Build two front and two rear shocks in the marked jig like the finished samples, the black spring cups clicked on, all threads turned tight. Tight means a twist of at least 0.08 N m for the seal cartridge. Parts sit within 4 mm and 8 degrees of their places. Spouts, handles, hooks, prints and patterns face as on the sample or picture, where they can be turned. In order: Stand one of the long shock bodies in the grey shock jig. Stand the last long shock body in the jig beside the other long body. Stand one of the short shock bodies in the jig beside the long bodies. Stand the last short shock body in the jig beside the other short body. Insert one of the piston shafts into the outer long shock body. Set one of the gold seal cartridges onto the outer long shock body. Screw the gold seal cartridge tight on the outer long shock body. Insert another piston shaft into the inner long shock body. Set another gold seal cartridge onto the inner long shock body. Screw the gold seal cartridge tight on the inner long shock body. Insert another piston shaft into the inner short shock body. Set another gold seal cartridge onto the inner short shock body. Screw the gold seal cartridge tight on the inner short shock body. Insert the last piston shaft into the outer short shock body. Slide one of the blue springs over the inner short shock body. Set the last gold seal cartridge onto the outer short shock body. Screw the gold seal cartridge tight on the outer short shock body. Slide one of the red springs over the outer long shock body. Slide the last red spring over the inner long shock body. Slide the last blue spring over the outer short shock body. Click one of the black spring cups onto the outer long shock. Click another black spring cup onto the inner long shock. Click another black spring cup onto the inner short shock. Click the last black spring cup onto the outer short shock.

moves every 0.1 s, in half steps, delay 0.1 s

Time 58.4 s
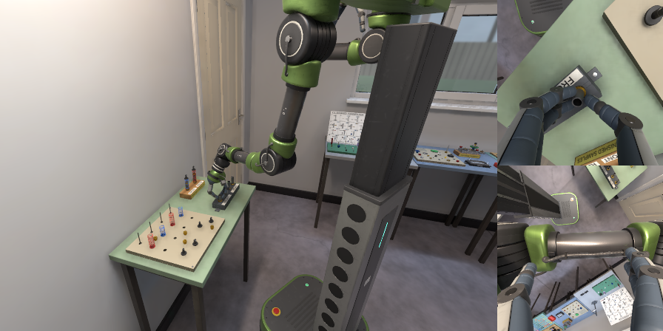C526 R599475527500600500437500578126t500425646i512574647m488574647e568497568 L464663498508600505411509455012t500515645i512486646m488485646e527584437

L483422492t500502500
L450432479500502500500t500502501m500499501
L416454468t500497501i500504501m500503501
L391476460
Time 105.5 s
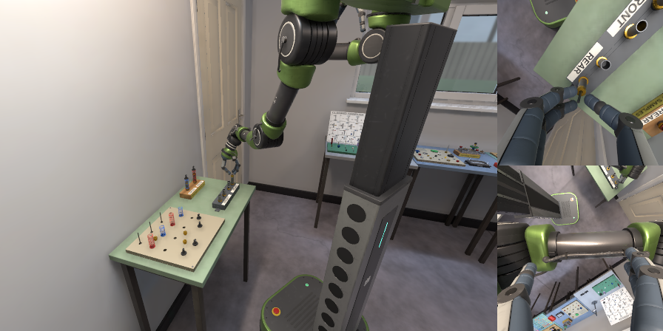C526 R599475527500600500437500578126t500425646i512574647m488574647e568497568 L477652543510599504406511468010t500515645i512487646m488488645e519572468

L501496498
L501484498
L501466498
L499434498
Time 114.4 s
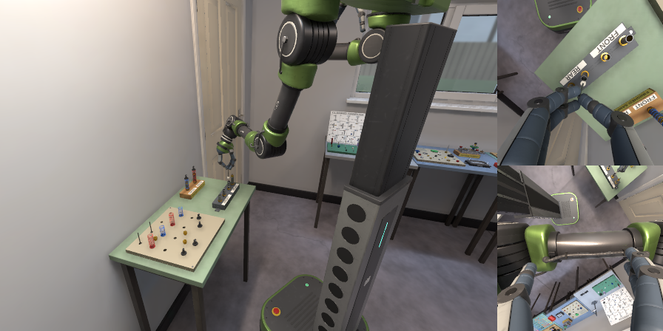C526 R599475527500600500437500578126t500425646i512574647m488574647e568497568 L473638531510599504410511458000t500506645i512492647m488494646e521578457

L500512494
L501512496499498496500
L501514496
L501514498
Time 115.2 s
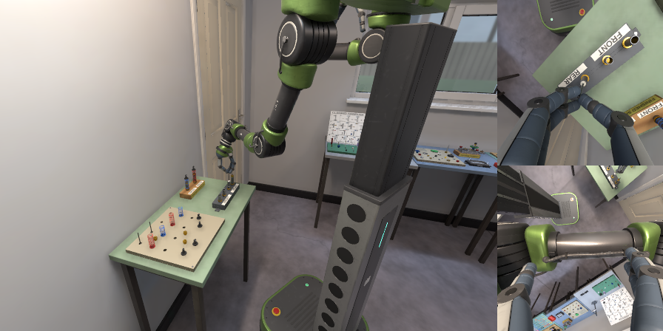C526 R599475527500600500437500578126t500425646i512574647m488574647e568497568 L473643530513599503411513457000t500506645i512492647m488494646e520577458

L501526498
L501524498
L500520500
L500512500
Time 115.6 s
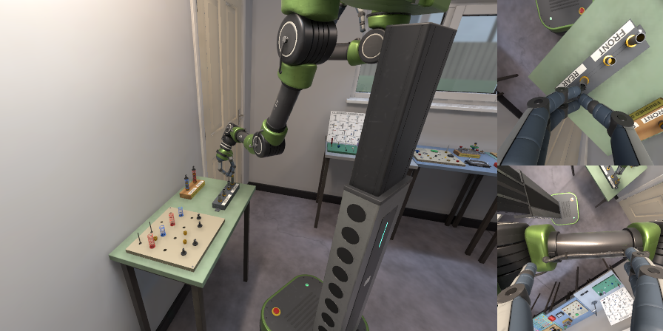C526 R599475527500600500437500578126t500425646i512574647m488574647e568497568 L473648530513599503411513457000t500506645i512492647m488494646e520577459

hold
L501500498
hold
hold
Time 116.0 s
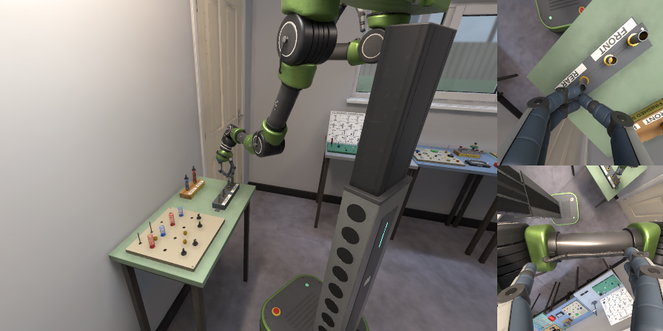C526 R599475527500600500437500578126t500425646i512574647m488574647e568497568 L473649530513599503411513457000t500506645i512492647m488494646e519577459

Lt500499500i500502499
L501500498t500501500i500501500
Lt500502500i500498500m500498500
Lt500503500i500497500m500497500
L501490498t500504500i500495500m500495500
L499476498t500507500i500494500m500493500
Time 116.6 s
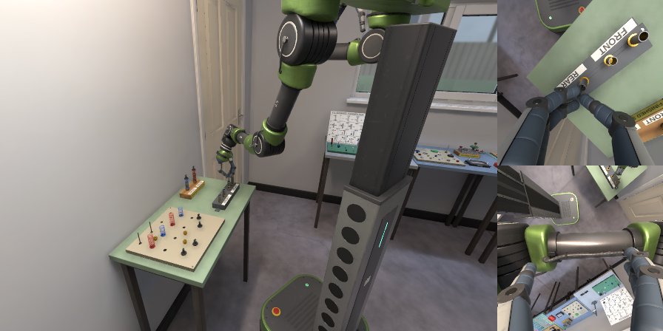C526 R599475527500600500437500578126t500425646i512574647m488574647e568497568 L473650530513599503411513457000t500507645i512491647m488493646e520577459

L499450498i500496500m500495500
L499422496
L490418472t500502500
L473436433501502502500
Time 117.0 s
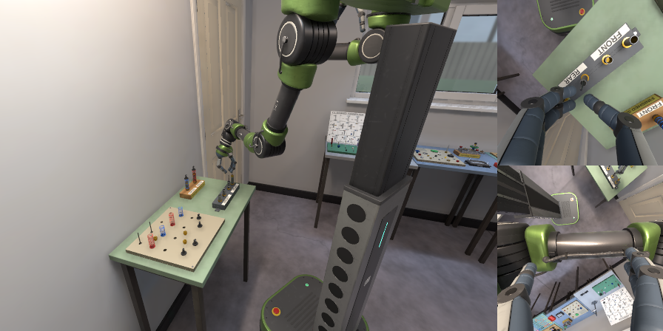C526 R599475527500600500437500578126t500425646i512574647m488574647e568497568 L473640530513599504411513457011t500514645i512486647m488487646e520577458

L456468396t500504500i500497499m500496500
L447490378t500504500
L445506372
L445514372
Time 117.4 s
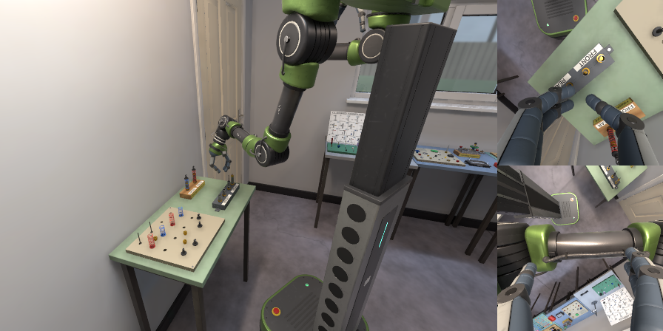C526 R599475527500600500437500578126t500425646i512574647m488574647e568497568 L465634513513599504410513458017t500518645i512484646m488484646e522581448

L446520374501500502500
L446524374
L446528376
L446532376
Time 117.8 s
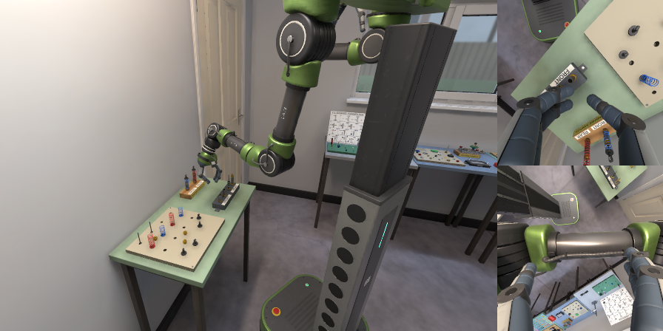C526 R599475527500600500437500578126t500425646i512574647m488574647e568497568 L456638491512599504410513458019t500518645i512483646m488483646e525584436

L446536376499500502500
L447538378
L447542380501500504500
L448546382
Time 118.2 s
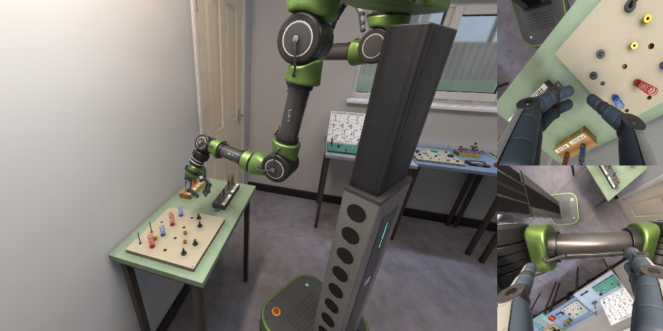C526 R599475527500600500437500578126t500425646i512574647m488574647e568497568 L446645470512599504410513458019t500518645i512483646m488483646e528585429

L450552383
L452558389
L458560402499500502500
L467562420
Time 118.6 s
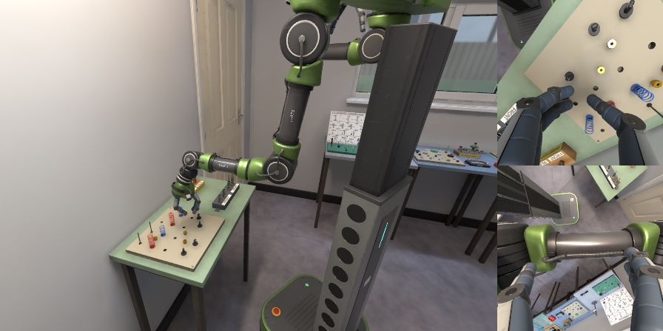C526 R599475527500600500437500578126t500425646i512574647m488574647e568497568 L438653452511599505410512458019t500518645i512483646m488483646e528585426

L478556446
L489544470
L494528487
hold
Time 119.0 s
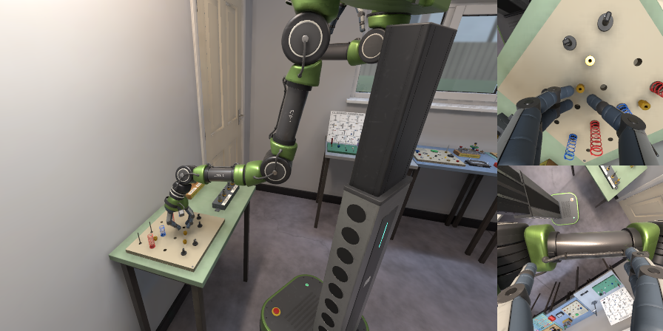C526 R598475527500600500437500578126t500425646i512574647m488574647e568497568 L433664441511599505410512458019t500518645i512483646m488483646e525585426

L501504498501500502500
hold
L504498499
hold
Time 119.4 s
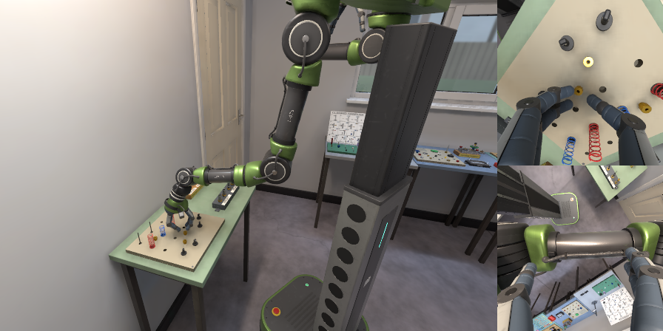C526 R599475527500600500437500578126t500425646i512574647m488574647e568497568 L433665440510599505410511458019t500518645i512483646m488483646e525585426

hold
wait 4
L502504499
L504516499
L504526499498500501500
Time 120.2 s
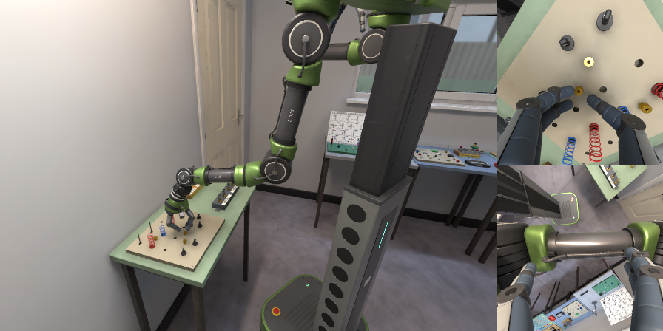C526 R599475527500600500437500578126t500425646i512574647m488574647e568497568 L433665440510599505410511458019t500518645i512483646m488483646e525585426

L504532499
L502530499t500495500i500504500m500504500
L502520499
L502510499t500495500i500504500
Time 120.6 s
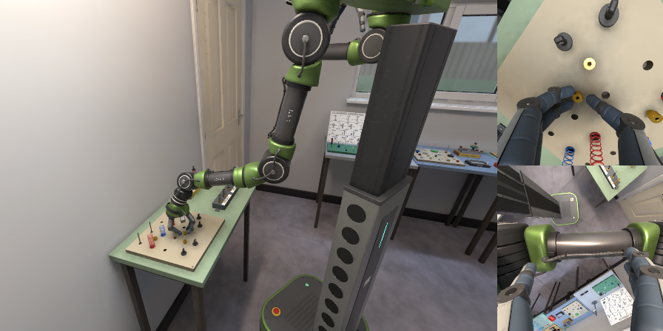C526 R599475527500600500437500578126t500425646i512574647m488574647e568497568 L433671440510599504410511458015t500516645i512484646m488484646e523585426

Lt500495500i500504500m500504500
Lt500495500i500504500m500504500
Lt500501500i500501500m500504500
L504502499t500499500m500501500
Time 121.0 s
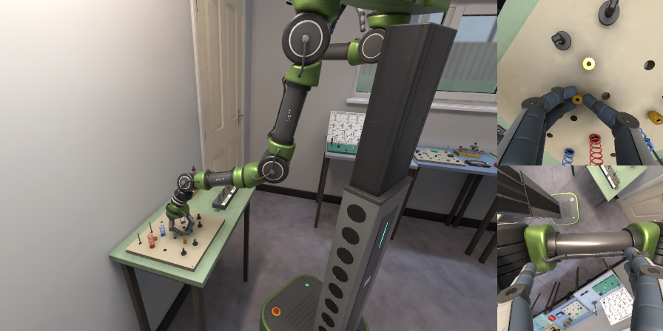C526 R599475527500600500437500578126t500425646i512574647m488574647e568497568 L433671440509599504410510458007t500512646i512487647m488487647e523584427

Lt500496498i500503499m500502499
L504494499t500492497i500506498m500504498
L504478499500498500500t500491496i500507497m500506497
L508454512500494500500t500492497
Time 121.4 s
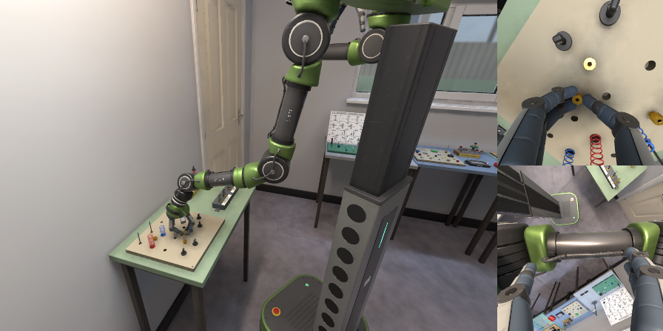C526 R599475527500600500437500578126t500425646i512574647m488574647e568497568 L433671441510599504410511458006t500511645i512488646m488488646e523585427

L517428537500490500500m500506498
L531418564502486499500i500506498
L543422586502482499500
L550432602502482499500
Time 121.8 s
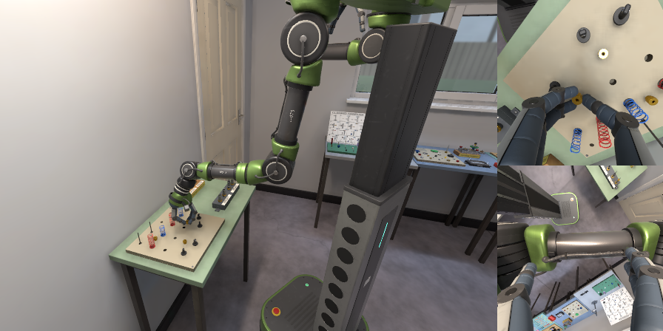C526 R598475527500600500437500578126t500425646i512574647m488574647e568497568 L436659448509599505413510453005t500510645i512489646m488488646e527585426

L552444610499482498500
L554452616499482498500
L554458618499480498500
L556462617502480499500
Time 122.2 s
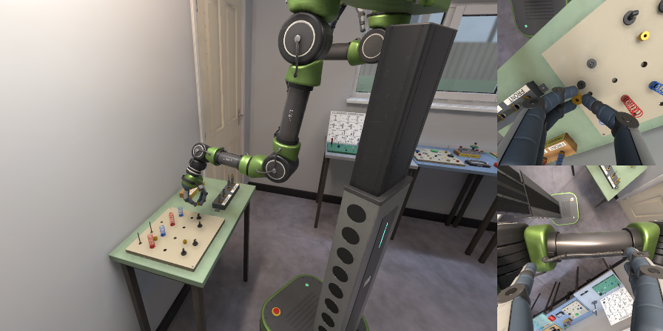C526 R599475527500600500437500578126t500425646i512574647m488574647e568497568 L445650467509599506418510443005t500510645i512488646m488488646e528585428

L557466619502482499500
L557470619502482499500
L557474619501482498500
L555476622501482498500
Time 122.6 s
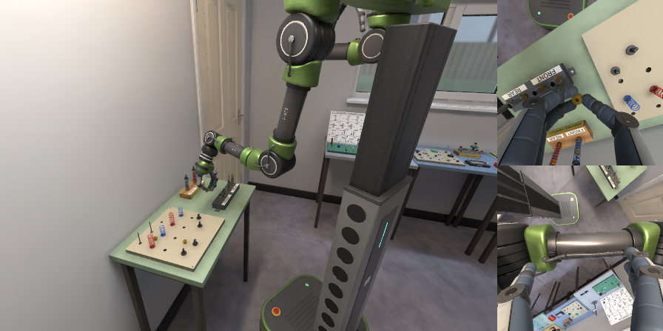C526 R599475527500600500437500578126t500425646i512574647m488574647e568497568 L455644488507599507425510434005t500510645i512488646m488488646e526584434

L555478622501482498500
L555480622502482499500
L557484619502482499500
L552488610502482499500
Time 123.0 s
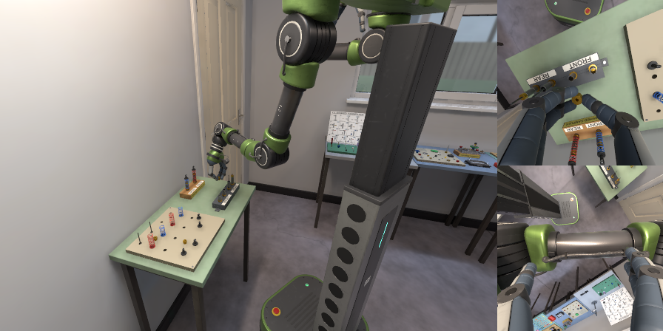C526 R599475527500600500437500578126t500425646i512574647m488574647e568497568 L464641510507599508433511426005t500510645i512488646m488488646e522582445

L546492595499484498500
L535498573499488498500
L524502549
L516506527502496499500
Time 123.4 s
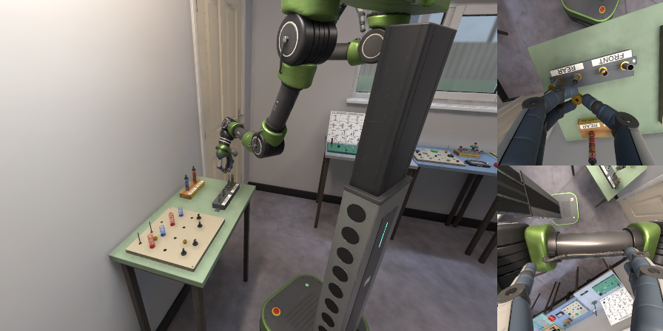C526 R599475527500600500437500578126t500425646i512574647m488574647e568497568 L471640526507599508440511421005t500510645i512488646m488488646e519577458

L507504510
hold
hold
hold
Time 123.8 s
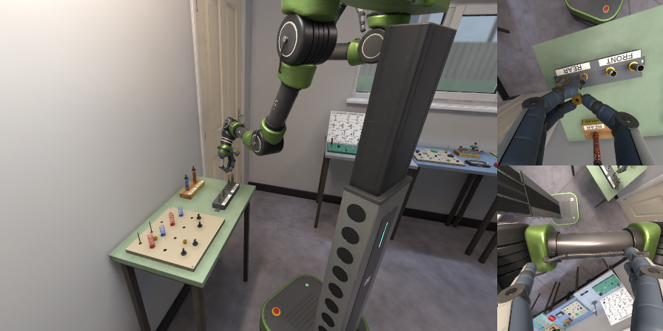C526 R599475527500600500437500578126t500425646i512574647m488574647e568497568 L473641529507599509441511420005t500510645i512488646m488488646e518576460

hold
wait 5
L503502495
L505506495
L504510493
